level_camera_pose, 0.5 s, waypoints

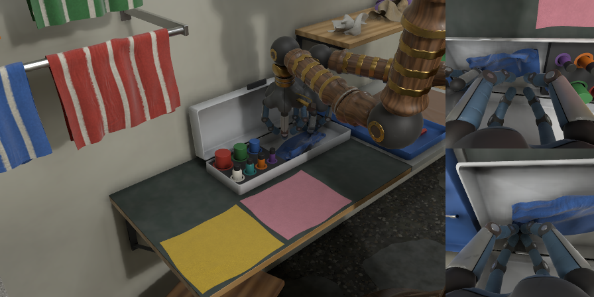R 279 732 1338, -1 98 21, -99 -4 14, 12, tips 0 -15 179, 16 0 179, 0 16 179, -16 0 179. L 171 668 1208, 5 99 17, -13 17 -98, 30, tips 0 25 179, 25 0 179, 0 -25 179, -25 0 179. Base. Camera 1541, -2 52 86, 100 5 0
R570683584499598521401496514012t500500500i500500500m500500500r500500500 L543667552505599517487517402030t500500500i500500500m500500500r500500500 B500500500

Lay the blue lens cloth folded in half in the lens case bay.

R573683586507597525401503514012t500499500i506500504 L542667552504599516487517402030t500501500
